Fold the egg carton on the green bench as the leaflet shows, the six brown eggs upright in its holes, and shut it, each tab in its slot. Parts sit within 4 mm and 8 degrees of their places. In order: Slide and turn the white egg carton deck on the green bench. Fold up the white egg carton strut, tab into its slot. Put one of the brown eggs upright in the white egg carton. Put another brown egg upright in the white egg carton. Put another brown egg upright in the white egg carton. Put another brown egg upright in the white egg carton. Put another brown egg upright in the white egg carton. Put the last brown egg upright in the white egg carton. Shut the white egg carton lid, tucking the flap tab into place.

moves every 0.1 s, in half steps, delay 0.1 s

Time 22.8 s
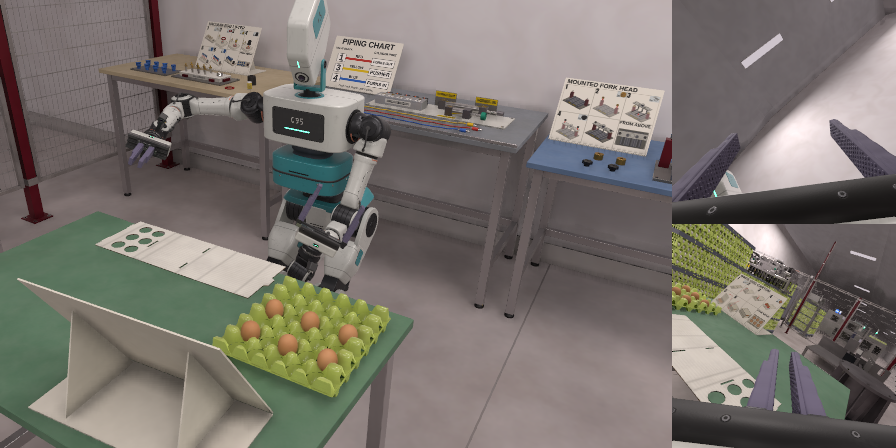C526 R354653648500500400404471500016e356649792 L507665627539408509592538497128e514711685

R487490466469528451500e507588449 L400524499520492431500
R486504475476528451500e512576449 L401528500521492434500
R486512478478528448500 L404530497520492438500
R488524482482530446500 L401534498521492436500
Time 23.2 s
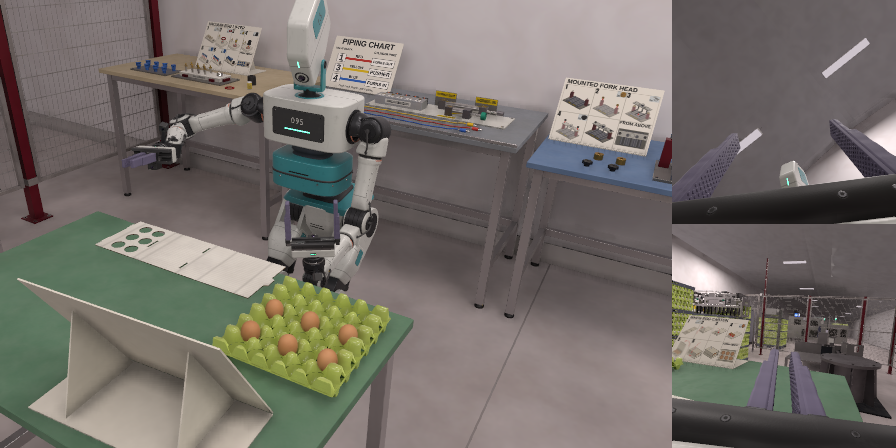C526 R351652641476484404403511523016e357666781 L484671627489401495599489504128e525716692

R491536489487530446500 L394540497522492432500
R498544496492528445500 L396544497519492435500
R503556500496526443500 L410540495518492444500
R510564503502526442500 L412542496517492446500
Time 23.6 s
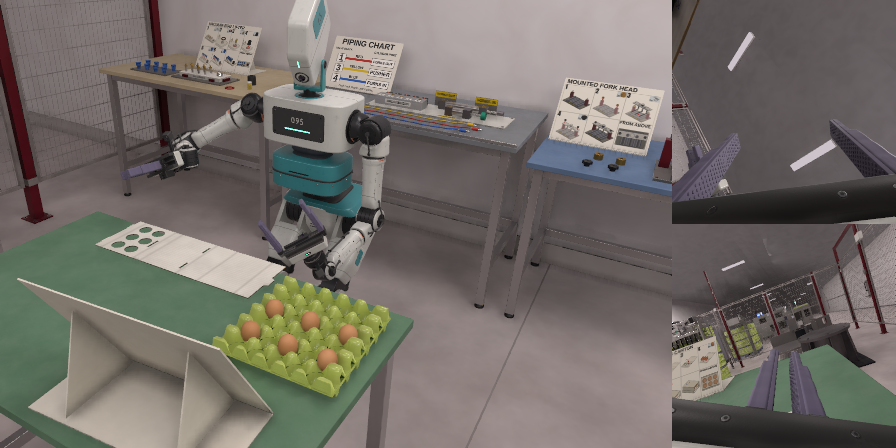C526 R350660639450492414424551539016e362681769 L462680627446419478583444502128e536718702

R521572508506526443500 L397554495517490438500
R537580514510526441500 L397558495516490440500
R549590521518526437500 L416550497513490448500
R555586522520522441500 L420548494509490453500
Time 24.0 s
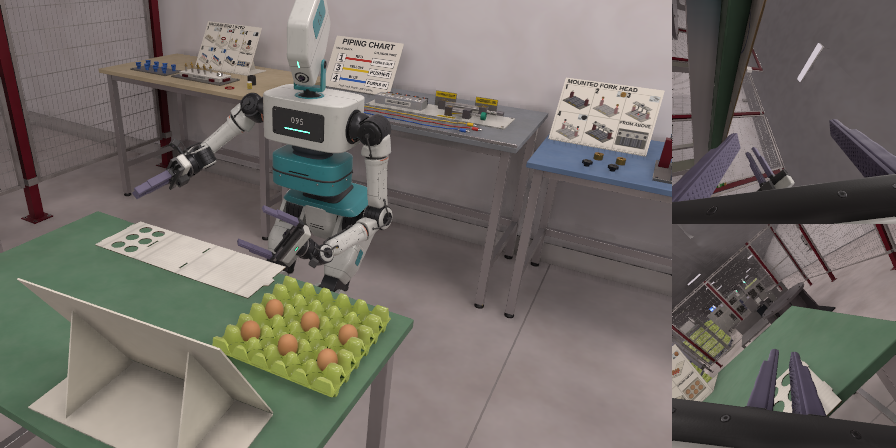C526 R356677641438523425462575555016e370691757 L440692627420452466552415497128e543718706

R551570522517516453500 L411554493506488450500
R534544514512512469500 L403564494505488449500
R515520506508506486500 L401568493502486450500
R502504501 L413564491498488454500
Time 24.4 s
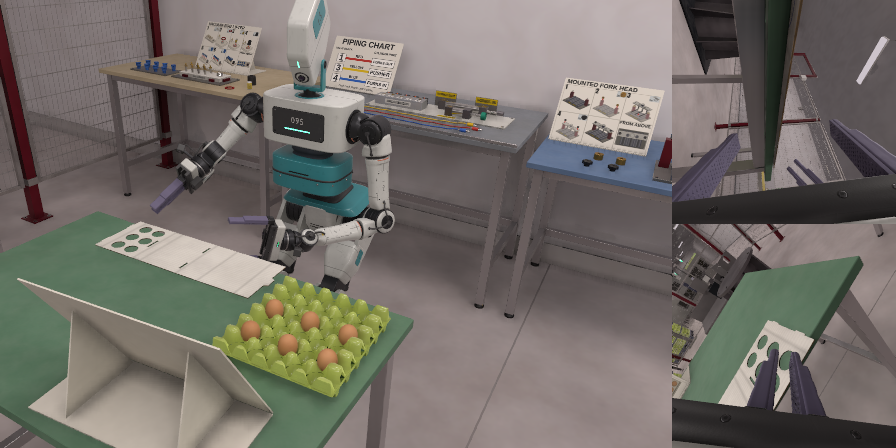C526 R366690645441549436492575565016e378696747 L420706626411485457519402496128e544717698

R497500500500500500500 L431550493496490465500
L459530492496494478500
L482510497500498490500
L497502498
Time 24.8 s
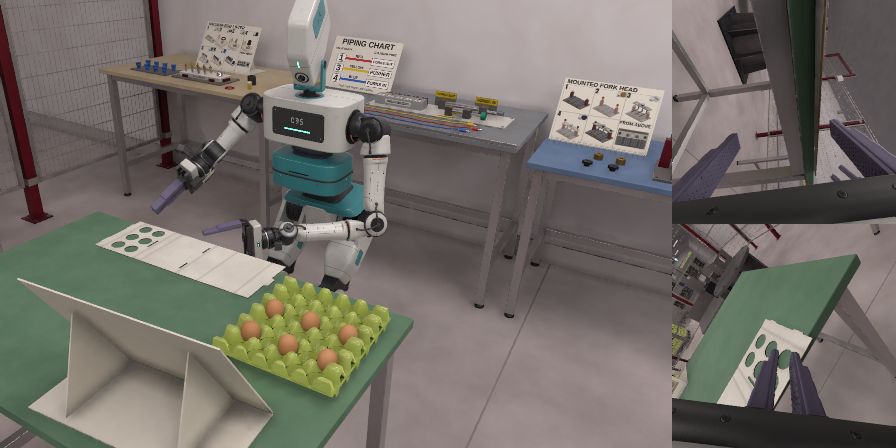C526 R366690645441550437493575566016e379696746 L407715625413504451497400498128e537714684

hold
hold
hold
R496508502485514504500 L483498490
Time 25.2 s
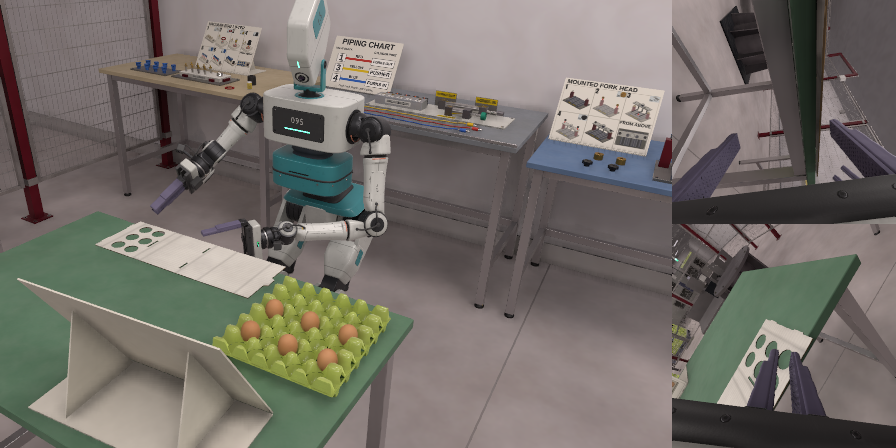C526 R366690645441550436493575566016e379696746 L407715625413504451496400498128e537713682

R492518504468528507500 L462498480
R492524504460534508500 L453498476500498500500
R491522506456538510500 L458500477
R491522509455540512500 L467506481
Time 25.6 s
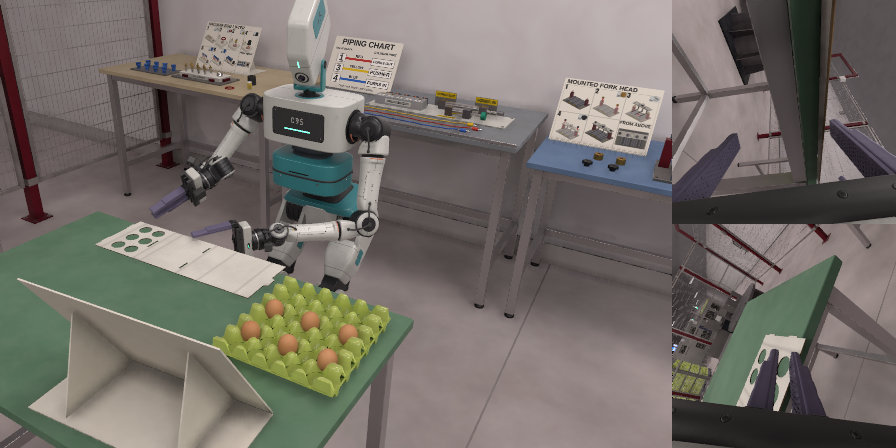C526 R364694646426532441501588547016e385702749 L399715621413504451496400498128e530712681

R492524511455540512500 L478512486
R493524513456540510500 L489516495
R492524511459538510500 L498518499
R481518506467528508500 L501520498
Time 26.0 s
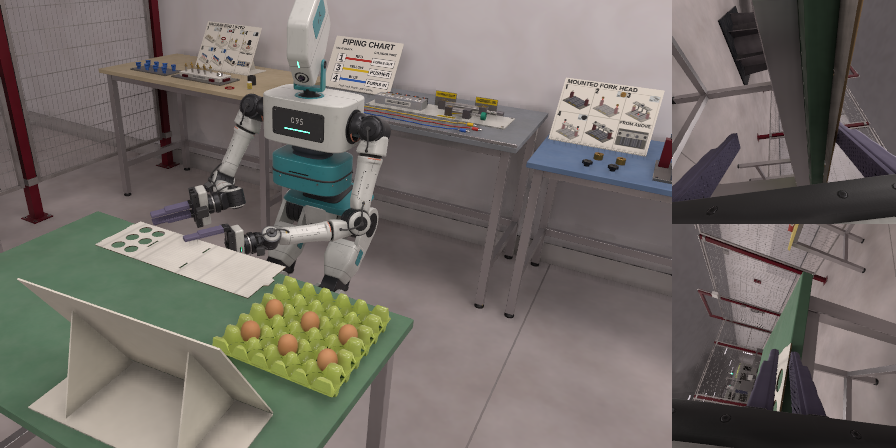C526 R362700648409508459503599514016e398709746 L395717618413504451497400498128e523712682

R467510498478518506500 L502526501
R463506493489510502500 L503526500
R468502489497502500484 L504526498
R481502492
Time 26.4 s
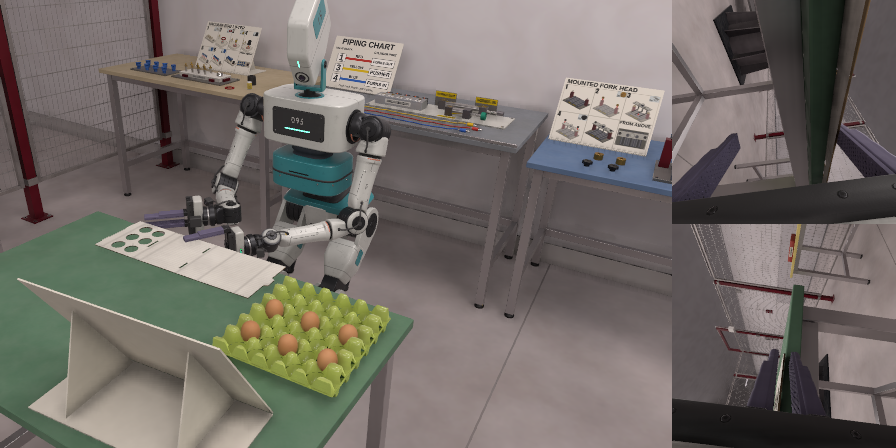C526 R356701648405499470499600499016e402709741 L395717619413501451499400499128e520713686

R492502497501500498500
hold
hold
hold
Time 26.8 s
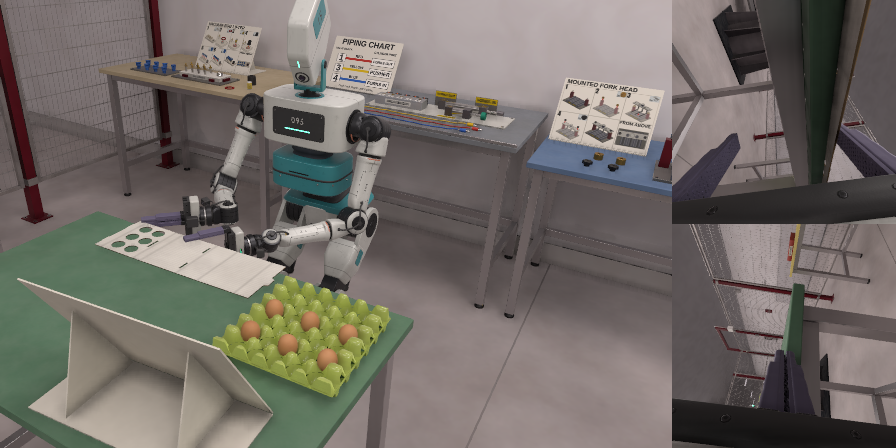C526 R354701647405500470500600500002e401708740 L395717619413501451499400500128e520713686

R500502500
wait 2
R500498500510500517500
R500494500519500536500
R500492500523500544500e478492504
R501492498525500545500e476490503
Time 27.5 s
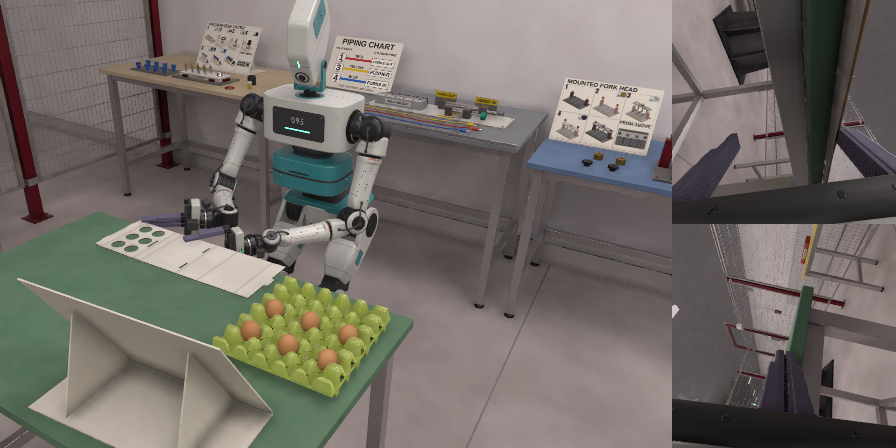C526 R354701647405489470487599506002e400708740 L395717619413501451499400499128e520713686

R501494498526500543500
R502494497524500542500
R502494497524500542500
R503494495524500542500
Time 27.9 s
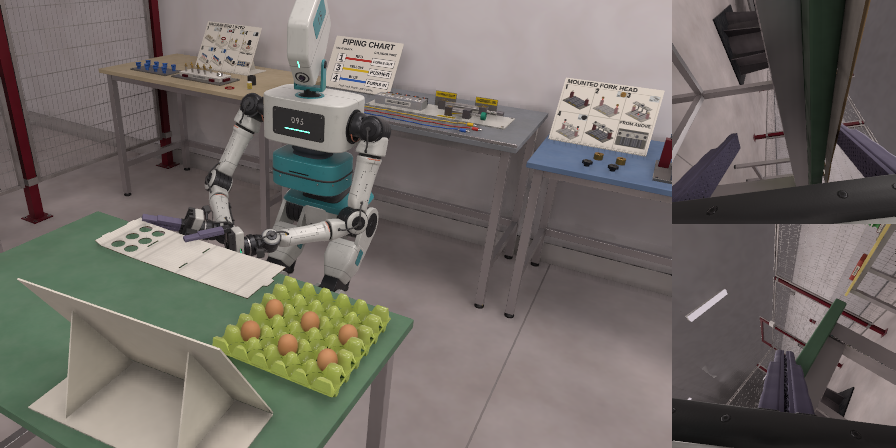C526 R355698647413465466456587523002e396706741 L395717619413501451499400499128e520713686

R503492495525500545500
R506490495526500546500
R506488495525500547500
R506488495527500549500
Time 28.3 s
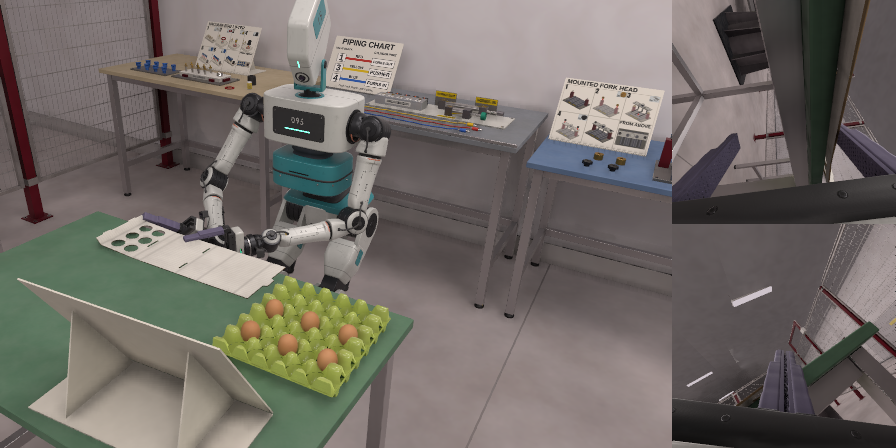C526 R356696647428445458431562536002e391704743 L395717619413501451499400500128e520713686

R507488493527500549500
R507490493526500546500
R507490493526500546500
R509490494525500547500
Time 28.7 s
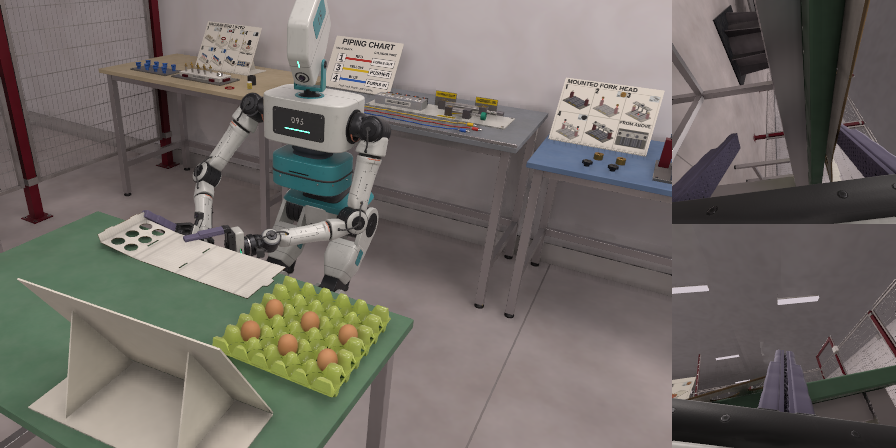C526 R358693646451432446414526545002e384700746 L395717619413501451499400500128e520713686

R510488493526500546500
R510484493525500545500
R511480491523500546500
R515476489525500547500
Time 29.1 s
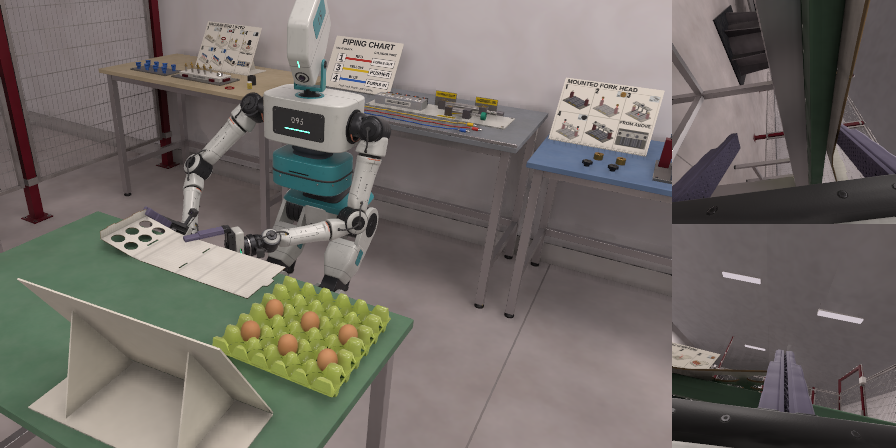C526 R360690644476430433412486546002e375694751 L395717619413501451499400499128e520713686

R518468488525500547500e448442534
R522466486525500547500
R526460484523500546500
R531458481523500546500
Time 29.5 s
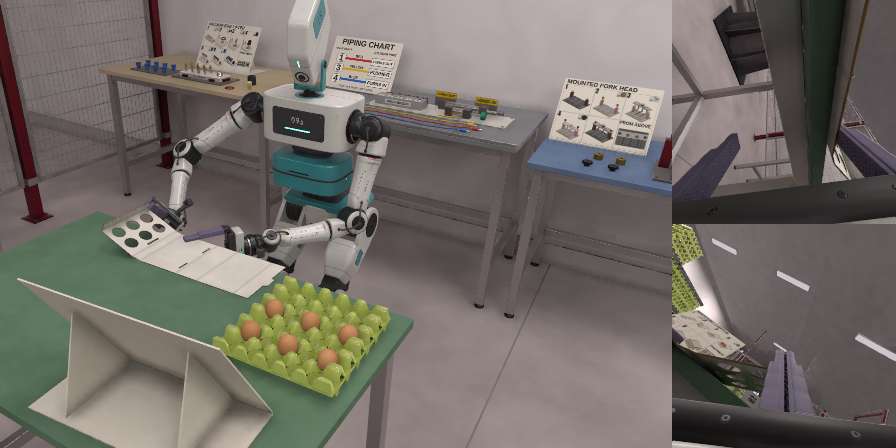C526 R364683642500440420424448539002e364683759 L395717619413501451499400499128e520713686

R537458480523500546500
R541460478523500546500
R546462474523498546500
R550466472523498546500
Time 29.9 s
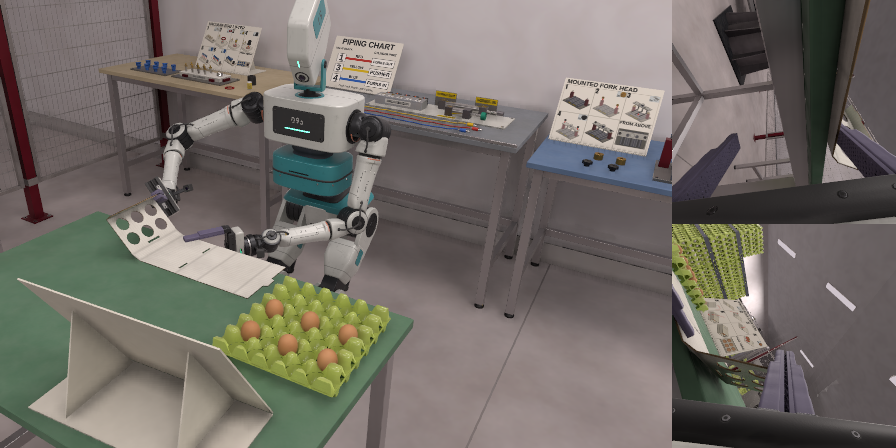C526 R372673638518459410448419527002e357670767 L395717618413501451499400500128e520713686

R551474470523498546500
R554480470522498548500
R554486470522498548500
R557490469523498546500
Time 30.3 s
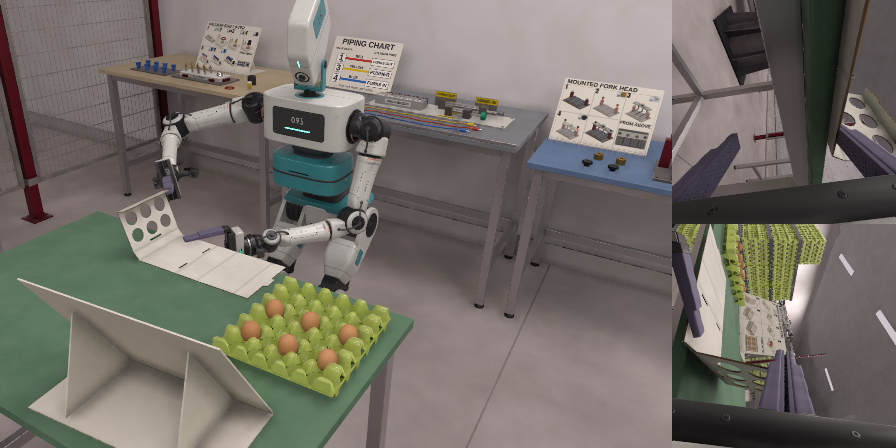C526 R384667632528486405481402509002e354661768 L395717618413501451499400499128e520713686

R558498468522498545500
R557504469522498545500e508520451
R555512471523498546500e509512440
R553518471523498546500e507492429
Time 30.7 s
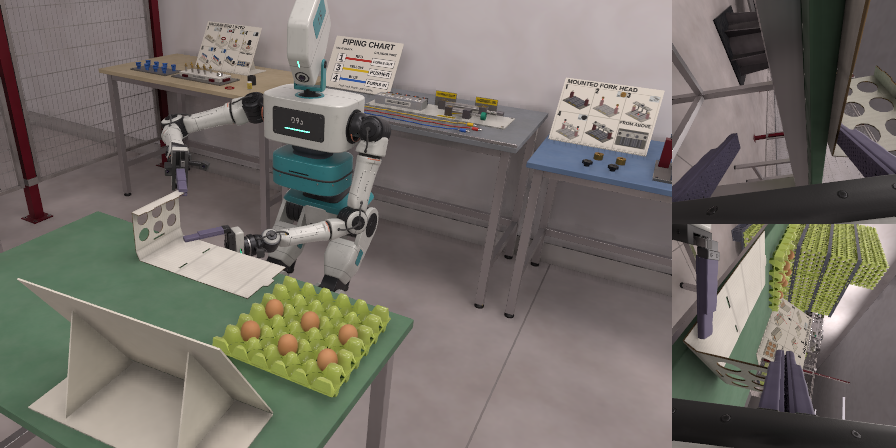C526 R396666626528514405516402491002e354662761 L395717618413501451499400499128e520713686

R551526473523498546500e509480423
R547532475525498547500
R544538477525498547500
R540544479526496546500
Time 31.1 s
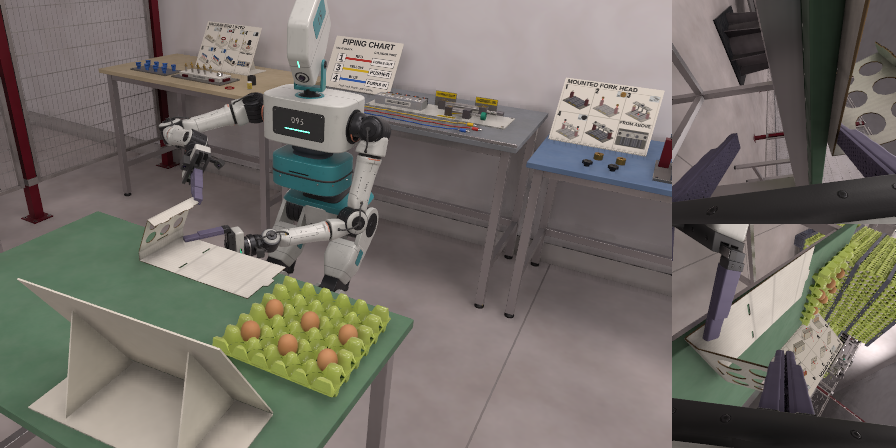C526 R407671620518539410550417474002e357659744 L395717618413501451499400499128e520713686

R534548483526498546500
R528552485526498546500
R521556488527498544500
R513558492529500545500
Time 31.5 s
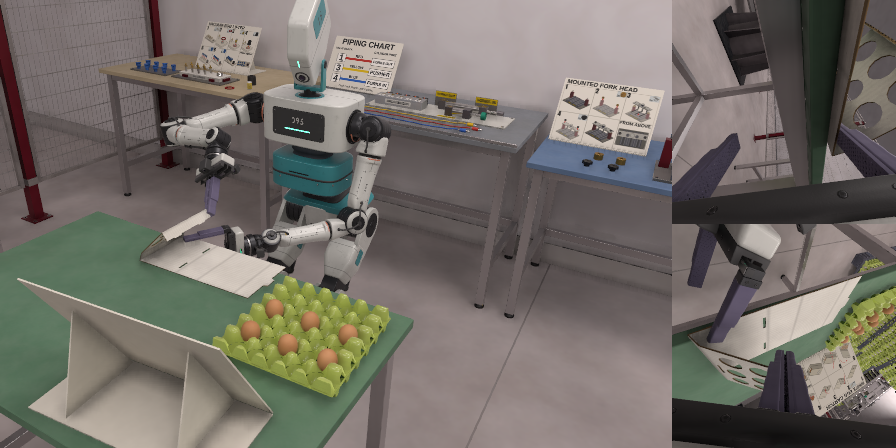C526 R416679615501558419575446462002e365653725 L395717618413501451499400500128e520713686

R505560496528500547500
R498562499529502545500
R492564501525502540500
R487560505519502531500
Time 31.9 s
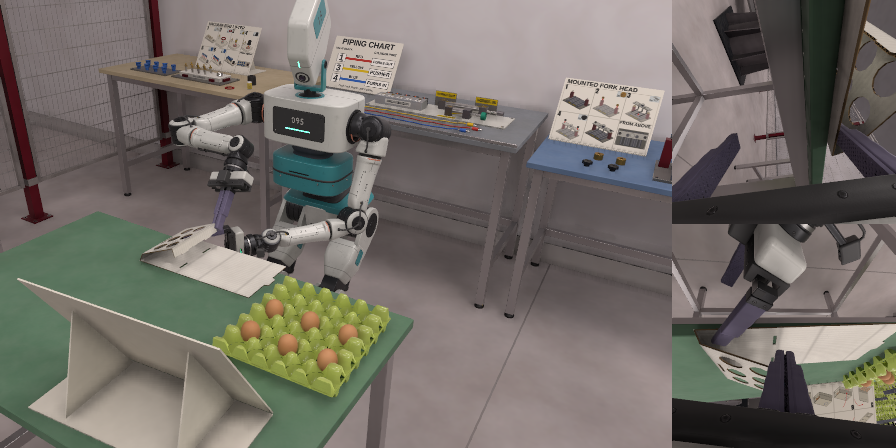C526 R420690614479569431588483456002e377648709 L395717619413501451499400500128e520713686

R487540505513502517500
hold
R492508501503502500500
hold
